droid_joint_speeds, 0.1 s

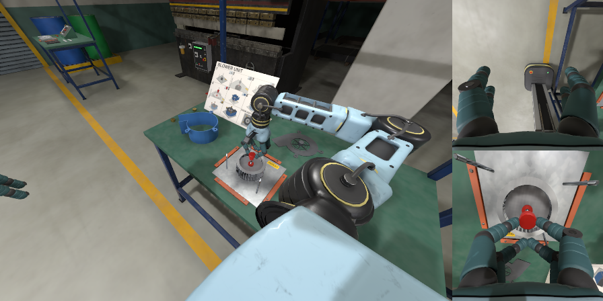R joints 101 112 -99 127 -93 94 -170, 297 -453 115, -1 0 -100, 100 9 -1, 21, tips 19 -18 130, 19 19 131, -19 6 126, -19 -6 126. L joints 115 31 -101 73 -70 98 -49, 544 172 266, 0 0 -100, 0 -100 0, 112, tips 19 66 131, 19 -66 131, -19 -66 131, -19 66 131. Torso joints 700. Base. Head -49 46. Camera 106 -62 552, 46 -52 -72, -75 -66 0

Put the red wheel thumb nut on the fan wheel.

[0.00, 0.00, 0.00, 0.00, 0.00, 0.00, 0.00, 0.94, 0.000, 0.000, 0.000, 0.000, 0.000, 0.000, 0.000, 0.000, 0.000, 0.000, 0.000, 0.000, 0.00, 0.00, 0.00, 0.00, 0.00, 0.00, 0.00, 0.00, 0.000, 0.000, 0.000, 0.000, 0.000, 0.000, 0.000, 0.000, 0.000, 0.000, 0.000, 0.000, 0.000, 0.000, 0.000, 0.00, 0.00, 0.00]
